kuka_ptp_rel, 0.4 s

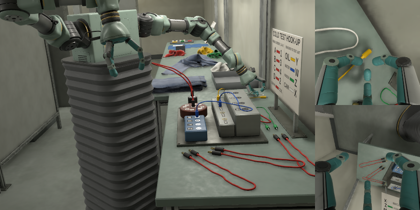R joints 127 54 -113 116 128 -99 -22, 476 -290 366, 26 -5 -97, -32 94 -13, 100, tips 0 -58 147, 50 29 147, -50 29 146. L joints 68 81 -114 74 60 -18 -114, 424 713 31, 50 30 -81, 70 41 58, 26, tips 0 21 132, 18 -10 133, -18 -10 133. Torso joints 454. Base. Camera 1284 -949 561, -68 67 -29, 72 69 -8

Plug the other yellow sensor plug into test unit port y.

R: PTP_REL {A1 0.08, A2 0.12, A3 -0.01, A4 0.14, A5 0.01, A6 -0.03, A7 0.05}
R: GRIP(100.3)
L: PTP_REL {A1 0.33, A2 -4.60, A3 -6.06, A4 -8.73, A5 24.22, A6 7.34, A7 -24.67}
